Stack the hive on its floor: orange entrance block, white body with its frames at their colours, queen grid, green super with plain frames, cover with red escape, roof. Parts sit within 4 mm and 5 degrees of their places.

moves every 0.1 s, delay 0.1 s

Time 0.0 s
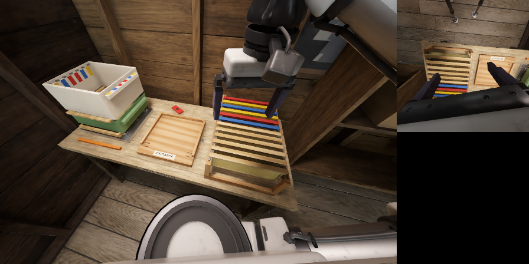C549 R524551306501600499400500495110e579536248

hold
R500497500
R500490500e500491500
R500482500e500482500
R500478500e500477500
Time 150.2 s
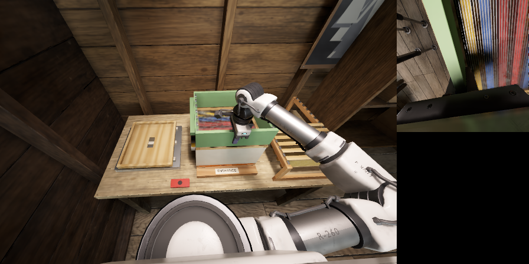C549 R539618337501600501495499600014e587570260

R499502500502500501500
R500500500501500501500
hold
R500499500503500500500
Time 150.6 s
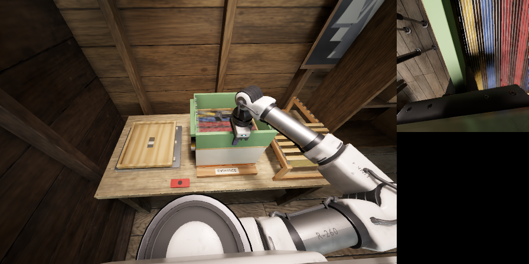C549 R540620337501600500495500600014e587570261

hold
hold
R500501501500500500522
hold
R500501500
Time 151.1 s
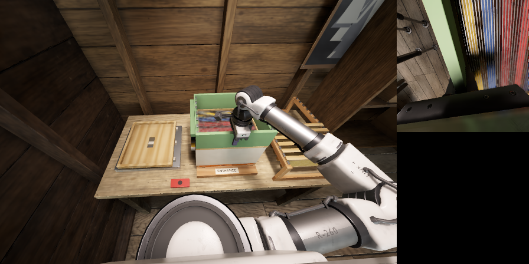C549 R540620337501600499495501600014e587570261

hold
hold
hold
R500492500
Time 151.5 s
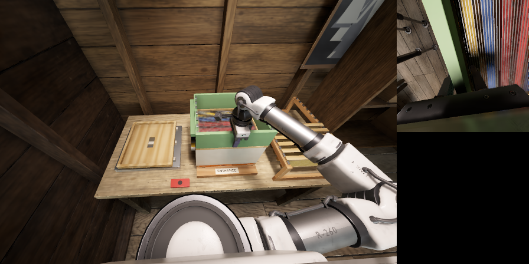C549 R540620337501600500495500600036e587570261

R500478500
R500462500
R500450500e494459498
R500450500e493456496
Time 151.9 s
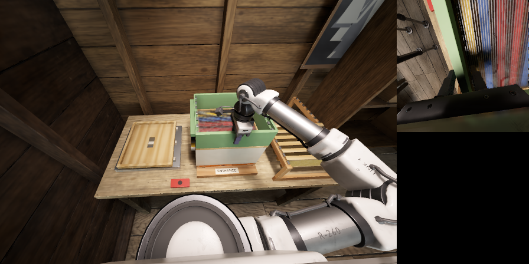C549 R540612337501600500495500600036e587566261

R500458500
R500473500
R500488500
R500497500
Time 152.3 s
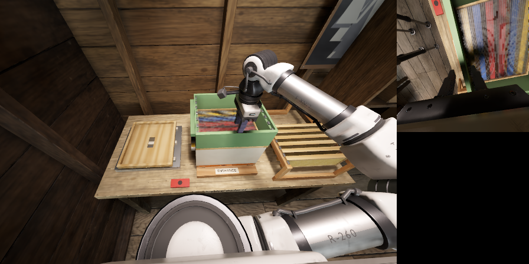C549 R539595338501600500495500600036e584553261

hold
hold
B500498500
B500494500
B499488500
